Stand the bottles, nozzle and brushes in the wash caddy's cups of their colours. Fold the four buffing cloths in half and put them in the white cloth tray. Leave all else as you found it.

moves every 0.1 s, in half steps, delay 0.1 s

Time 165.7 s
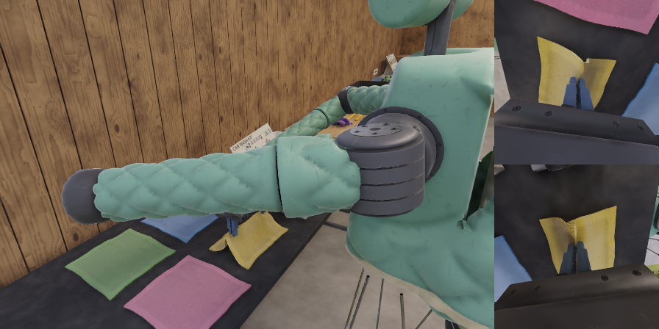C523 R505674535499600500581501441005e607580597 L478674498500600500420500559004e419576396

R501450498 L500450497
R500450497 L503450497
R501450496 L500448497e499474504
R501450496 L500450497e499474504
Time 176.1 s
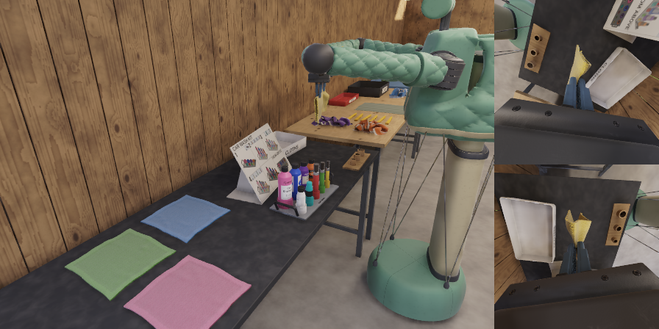C523 R608598743500600499595500468005e693544836 L593598700500600500405499532004e569534576

B499471504
B499473504
B500475504
B500478503
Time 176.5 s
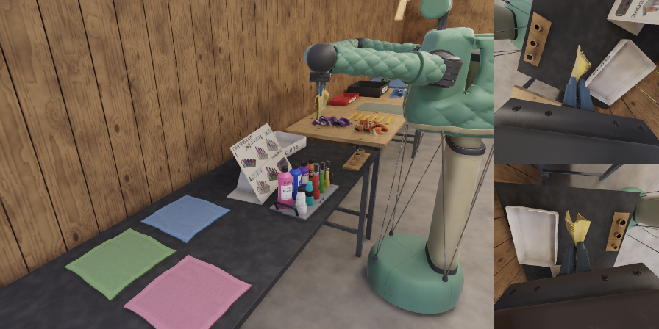C523 R611598753500600500595500469005e694544847 L596598710500600500405500531004e574534585

B499480503
B499484503
B500486502
B500489502
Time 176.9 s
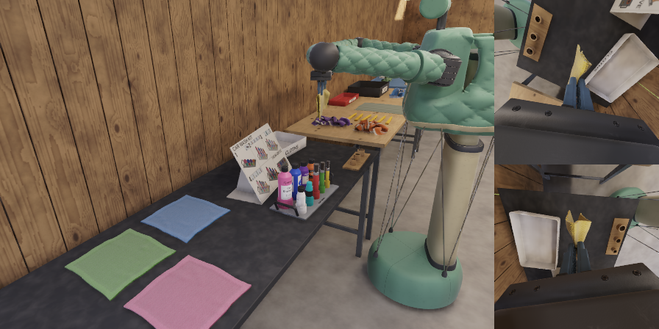C523 R613598760500600499595500470005e696544855 L599598717500600500405500530004e578534592

B500492502
B500494501
hold
hold
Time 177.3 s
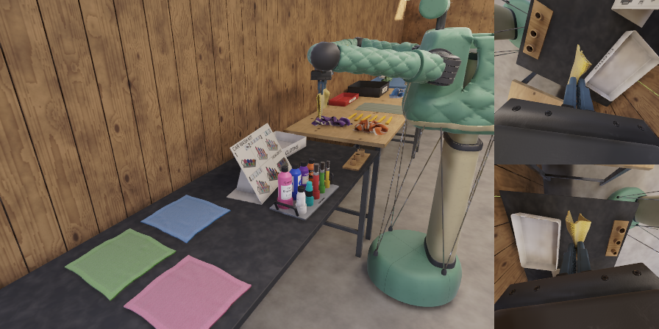C523 R614598763500600500596500470005e696544858 L600598719500600500405500530004e579534595

hold
hold
hold
hold
